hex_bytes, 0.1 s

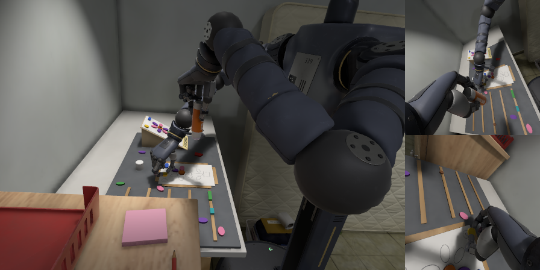R -98 496 738, 0 100 -1, -67 -1 -74, 7, tips 17 30 107, 18 61 108, 7 43 69, -10 41 61, -22 40 56. L 8 194 581, 0 100 0, 43 0 -90, 22, tips 16 -30 124, 24 -67 126, 7 -67 125, -10 -43 56, -22 -42 51. Base. Camera 531, 4 40 92, 100 -9 0

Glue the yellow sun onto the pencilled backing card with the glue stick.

7FB800802800800800F31800800800800800800800800800800800800800800800800800800800800800EE2800800800800800800800800800800800800800800800800800800
